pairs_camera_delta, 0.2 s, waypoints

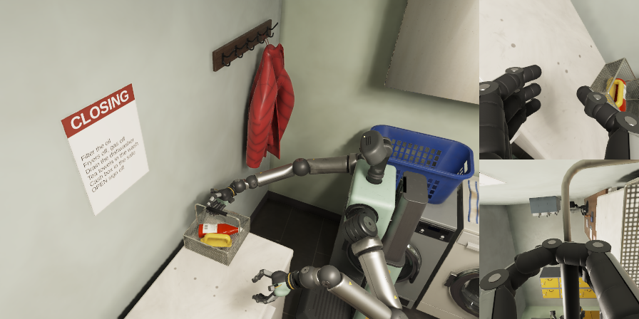R -151 238 1652, -62 41 -67, -3 84 55, 19, tips 0 -21 145, 23 -21 99, 0 16 147, -23 17 147. L 71 507 1323, -78 36 51, -22 -92 32, 42, tips 0 30 145, 23 -29 147, 0 -29 147, -23 -29 147. Camera 2244, 1 -80 -59

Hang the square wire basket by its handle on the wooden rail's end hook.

R: position x=-1 y=-8 z=-7 rotation rx=-0.5 ry=-0.9 rz=+0.4 grip=-15 thumb thumb_x=+0 thumb_y=+0 thumb_z=+0 index index_x=+0 index_y=+0 index_z=+0 middle middle_x=+0 middle_y=-9 middle_z=-4 ring ring_x=+0 ring_y=+0 ring_z=+0 | L: position x=+1 y=+0 z=+0 thumb thumb_x=+0 thumb_y=+0 thumb_z=+0 index index_x=+0 index_y=+0 index_z=+0 middle middle_x=+0 middle_y=+0 middle_z=+0 ring ring_x=+0 ring_y=+1 ring_z=+0
